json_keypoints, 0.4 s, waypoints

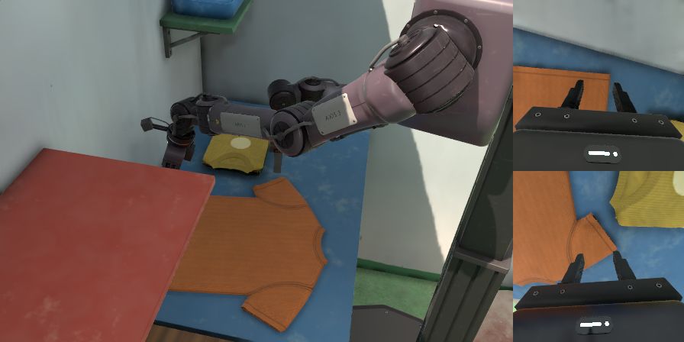R 433 -95 98, 0 0 -100, 40 -92 0, 50. L 669 92 97, 30 13 -95, 40 -92 0, 50. Base. Camera 5 945 987, 33 -70 -64, -90 -44 2
{"right": {"points": [433.2, -94.8, 217.7, 419.2, -63.0, 97.7, 447.2, -126.7, 97.7]}, "left": {"points": [633.6, 75.9, 210.7, 683.2, 59.3, 97.1, 655.1, 123.9, 97.2]}, "base": [0.0, 0.0, 0.000]}

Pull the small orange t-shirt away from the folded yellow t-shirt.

{"right": {"points": [432.8, -95.7, 141.7, 418.9, -63.8, 21.6, 446.9, -127.6, 21.7]}, "left": {"points": [634.3, 75.8, 138.0, 684.9, 60.1, 24.7, 656.2, 124.4, 24.9]}}
